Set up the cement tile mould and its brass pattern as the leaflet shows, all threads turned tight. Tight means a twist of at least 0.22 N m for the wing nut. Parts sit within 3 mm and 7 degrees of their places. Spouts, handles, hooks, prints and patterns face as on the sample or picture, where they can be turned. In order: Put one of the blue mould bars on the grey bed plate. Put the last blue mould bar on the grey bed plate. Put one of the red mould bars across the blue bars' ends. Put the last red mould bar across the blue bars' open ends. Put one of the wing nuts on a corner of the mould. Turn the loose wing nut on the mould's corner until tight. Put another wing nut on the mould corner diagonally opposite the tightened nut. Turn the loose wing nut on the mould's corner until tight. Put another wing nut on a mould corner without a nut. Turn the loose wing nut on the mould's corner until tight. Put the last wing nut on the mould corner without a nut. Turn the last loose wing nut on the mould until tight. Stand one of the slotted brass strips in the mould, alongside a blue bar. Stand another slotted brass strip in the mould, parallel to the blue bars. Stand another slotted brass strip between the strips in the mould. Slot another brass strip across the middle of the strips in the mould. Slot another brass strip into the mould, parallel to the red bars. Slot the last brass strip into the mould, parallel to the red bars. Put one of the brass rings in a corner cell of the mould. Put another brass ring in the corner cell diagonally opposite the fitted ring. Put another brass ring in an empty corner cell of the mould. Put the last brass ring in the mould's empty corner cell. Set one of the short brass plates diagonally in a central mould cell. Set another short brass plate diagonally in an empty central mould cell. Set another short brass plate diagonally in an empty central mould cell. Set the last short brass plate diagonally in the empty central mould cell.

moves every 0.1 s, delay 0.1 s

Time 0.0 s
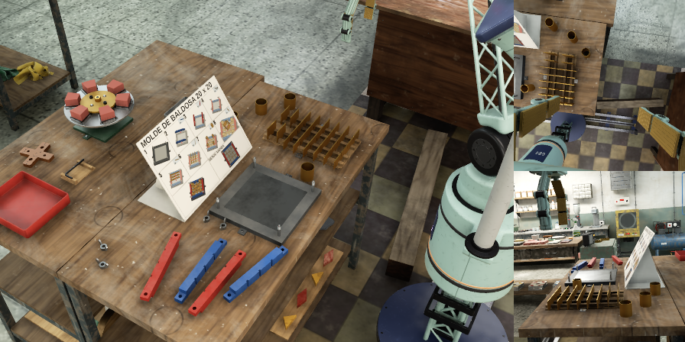C543 R588764722500600500552500585176e637621631

hold
B500503500
B500512500
B500525500
B500538500
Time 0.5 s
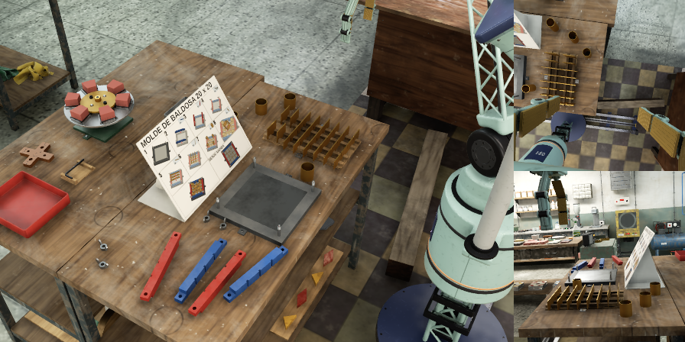C543 R585764718500600499552501585176e634621628

B499548500
B499556500
B500562500
B500564500
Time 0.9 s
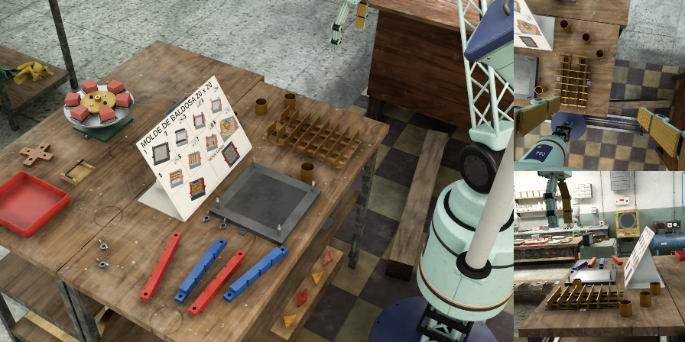C543 R574764699500600500552500585176e623621609

B499564500
B499560500
B499555500
B500546500
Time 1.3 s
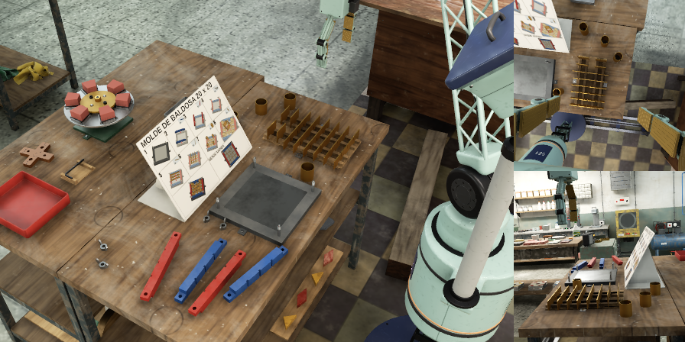C543 R561764677500600500552500585176e610621587

B500536500
B499524500
B500512500
hold
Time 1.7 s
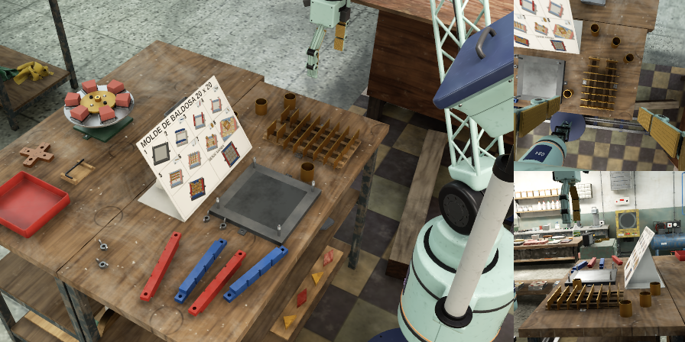C543 R556763667500600501552499585176e604621577

hold
hold
hold
hold
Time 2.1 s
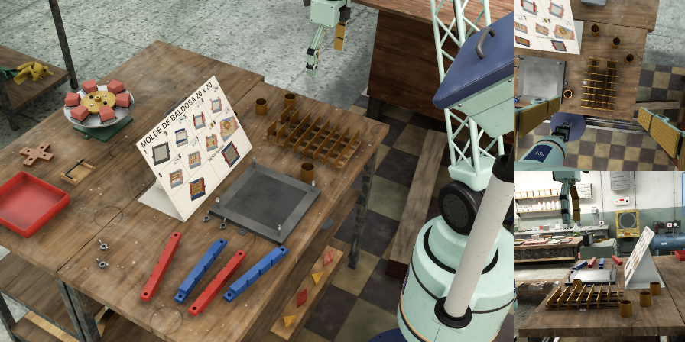C543 R555764668500600500552500585176e605621578

hold
hold
hold
R497503491500498500460
R493508481500495500460
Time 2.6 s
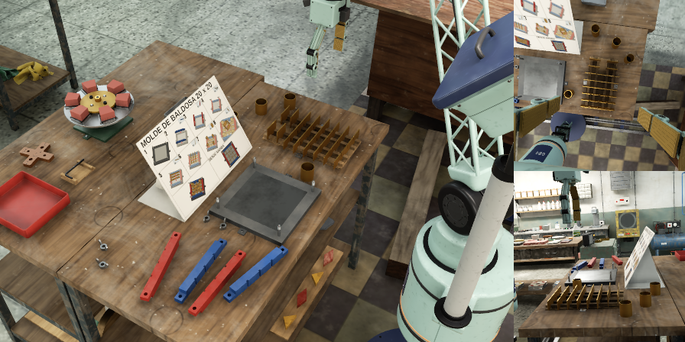C543 R555764668500600500552500585176e604621577

R487513468500491500460
R484516459500489500500
R481518452500487500460
R481519449500487500460
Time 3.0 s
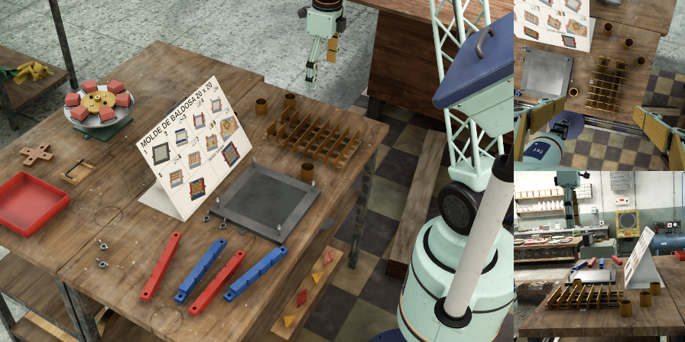C543 R550769654500600501540499591146e602618570

R481520448499486501460
R481520448498486501460
R481521449498487501460
R480521449498487501460
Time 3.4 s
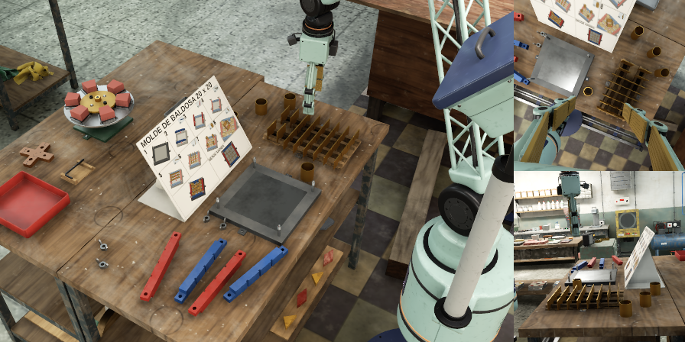C543 R542778633501600502521498598103e599616561

R480520448498486501460
R480519449498486501500
R480520449498486501500
R481520449498487501500
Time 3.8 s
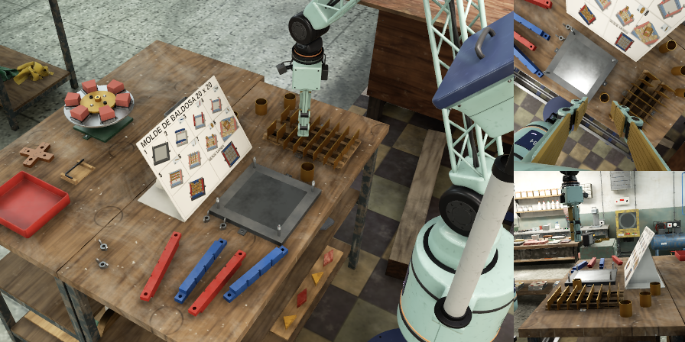C543 R534786611501600502502498600056e593616554

R481521448498487501500
R480521448498486501500
R480520449497486501500
R480520449497486501500
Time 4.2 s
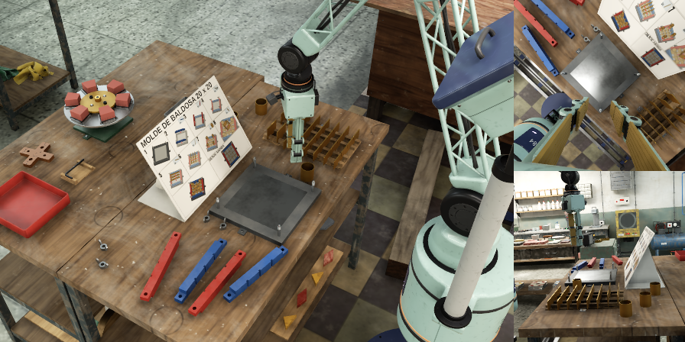C543 R527795590501600502482498598056e585617548

R480521449497487501500
R480521448498487501500
R480521449498486501500
R481521448498486501500
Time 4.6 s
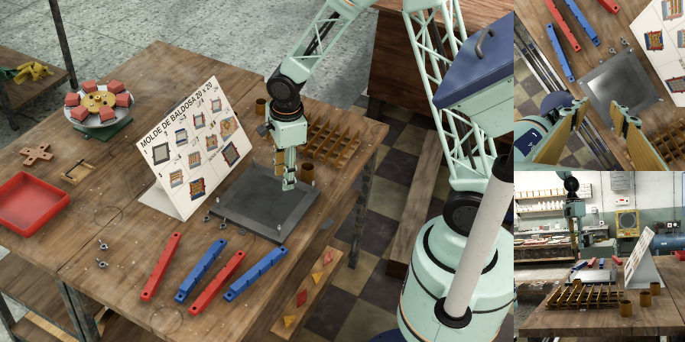C543 R520802572501600502466498594056e577619543

R480521449497486501500
R479520449497487501500
R480520449497487501500
R480521448497486501500
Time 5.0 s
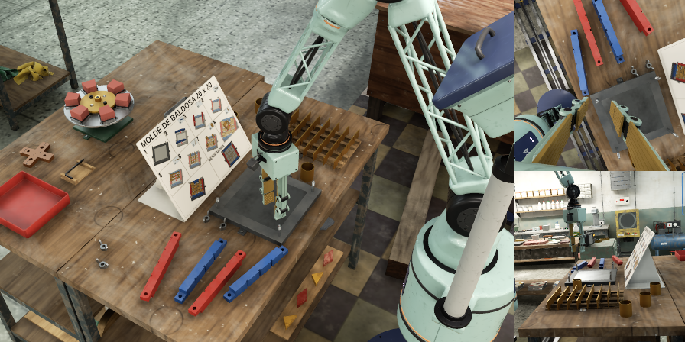C543 R511812548501600502446498584056e563624531

R481522448497486501500
R480523451498487501500
R484525460498490501500
R487525469497492501500
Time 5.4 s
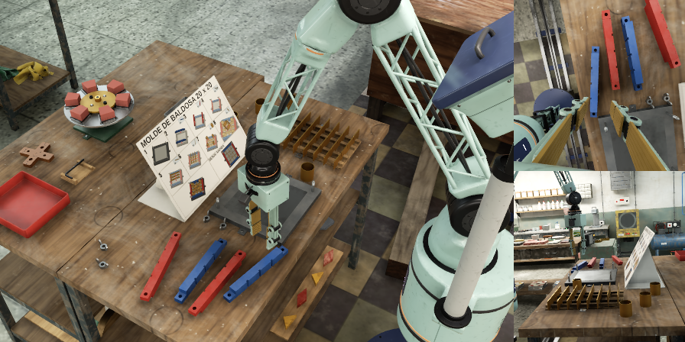C543 R503821528501600503431499573056e551630521

R492523482497495501500
R496518491
R498511498
R499506500
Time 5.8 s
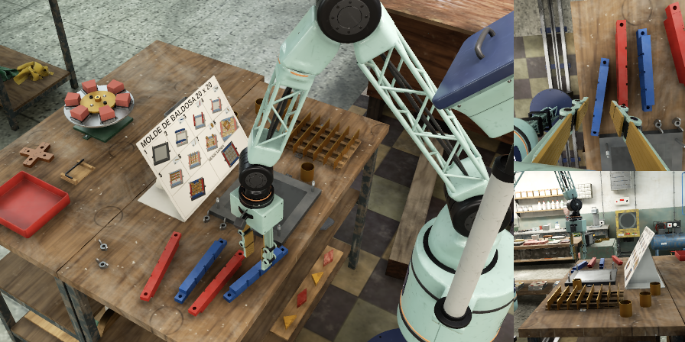C543 R501830521501600501427500568056e543635518

hold
hold
hold
hold
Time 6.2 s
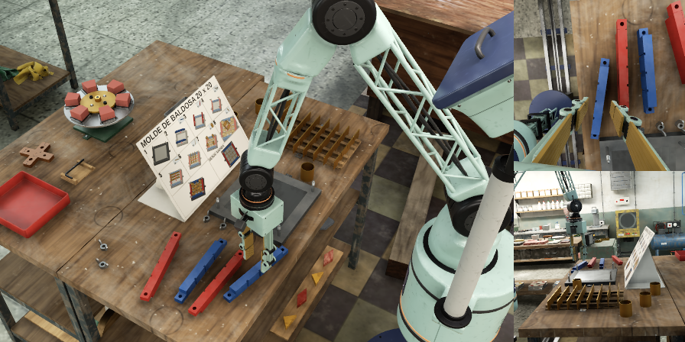C543 R501831521500600500427500568056e543636519

hold
R499507500
R499515500
R499523500
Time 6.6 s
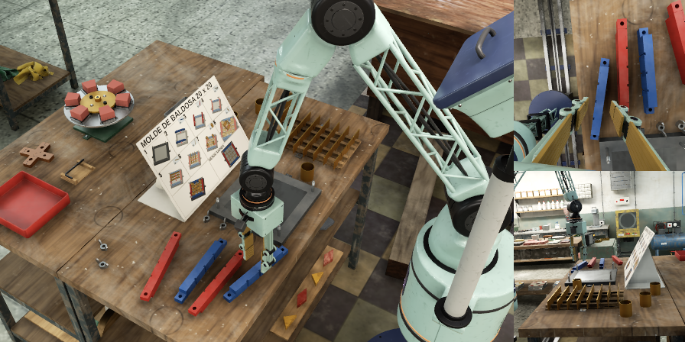C543 R500833521500600500427500568056e540638519

R500525500500499500500
R499522500
R500516500
R500508500
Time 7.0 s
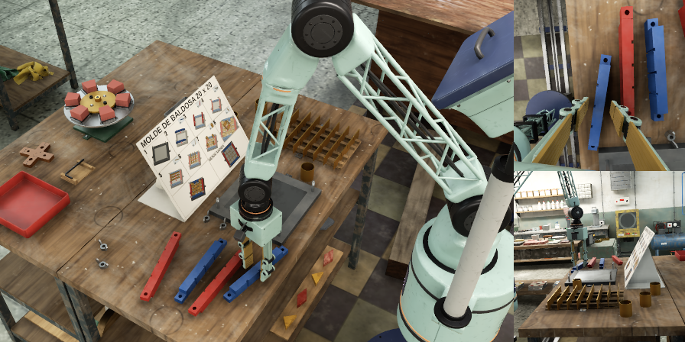C543 R500842521500600500427500568056e533643519

hold
hold
R500499500500500500460
R500500500500500500460
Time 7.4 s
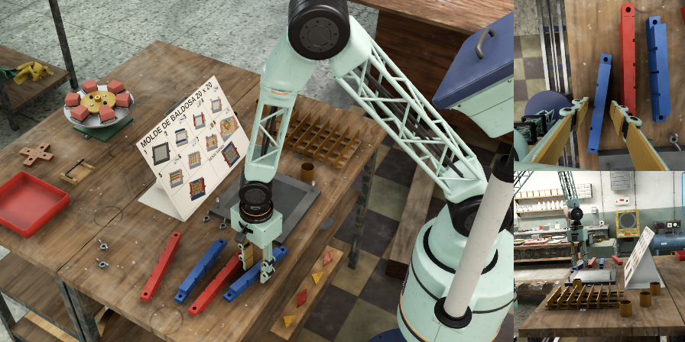C543 R500843521500600500427500568055e532645519

R500500500500500500460
R500500500500500500467
hold
hold
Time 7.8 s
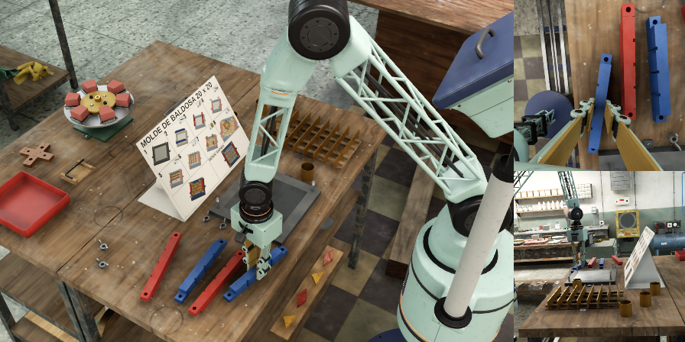C543 R500843521500600500427500568025e532645519

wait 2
R500490500500501500500
R501479502500503500500
R504463507500510500500
R506452513500518501500
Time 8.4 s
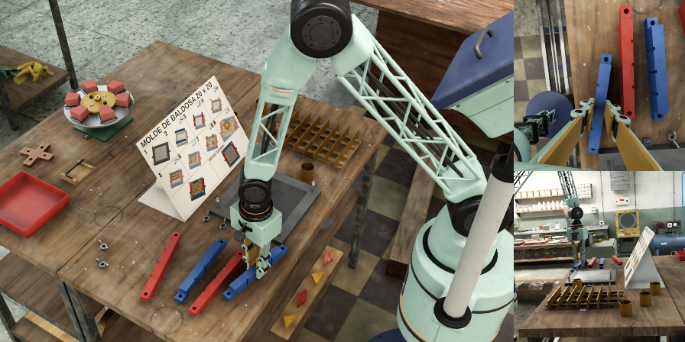C543 R501840521501600500428501569024e534642519

R510455519500527501500
R513466523500534501500
R514480526500537500500
R515486527500537499500
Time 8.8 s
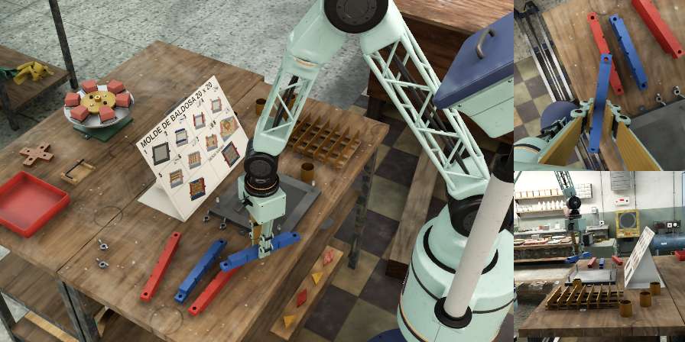C543 R505824529499600499464500593024e552630526

R514490527501537499500
R514493526501537499500
R514496526501537499500
R515497526501537499500
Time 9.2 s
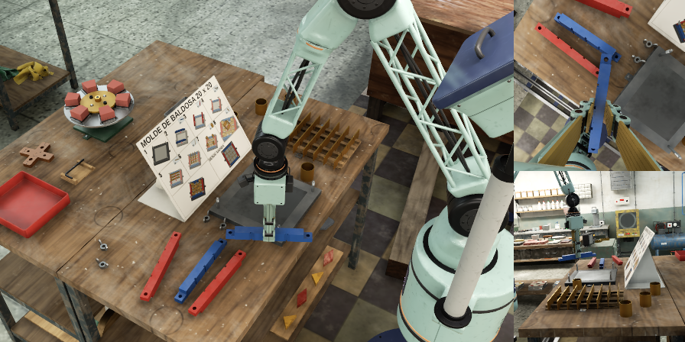C543 R511821540500600499518501598024e557628532

R515497526501537500500
R514496526501538500500
R514496526501537500500
R514496526500537499500
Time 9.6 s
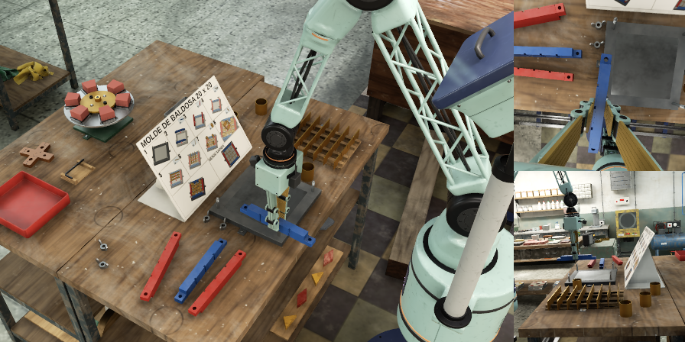C543 R517821551499600500567501574024e560627540

R515497526500537499500
R515497526501538499500
R515497526501537499500
R514496526501537499500
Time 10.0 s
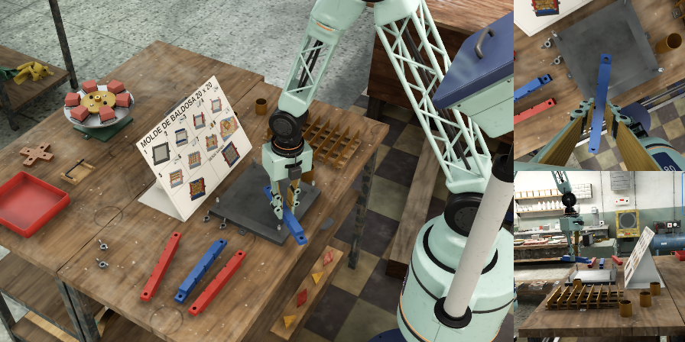C543 R523821562500600499596501528024e563627547

R514496527501537499500
R514497526501536499500
R513497524501534500500
R511498521501530500500
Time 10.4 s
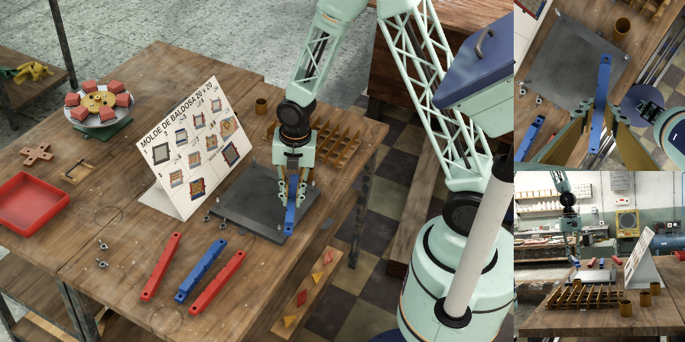C543 R528821573500600499597500475024e567627554

R508501515501521499500
R505504509501512499500
R501503503
R500499501501502500500
